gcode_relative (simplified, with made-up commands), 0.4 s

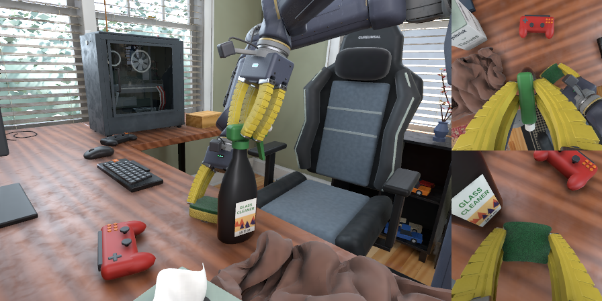R 569 -262 17, 39 44 -81, 74 -67 -1, 73. L 529 -160 225, 33 9 -94, 24 -97 0, 24. Camera 729 346 355, -29 -91 -29, -95 30 3

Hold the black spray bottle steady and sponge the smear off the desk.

T1 G91 G1 X7.4 Y10.8 Z0.1 A0.0 B0.0 C0.0 S71.4
T2 G91 G1 X0.0 Y0.0 Z0.0 A0.0 B0.0 C0.0 S16.0
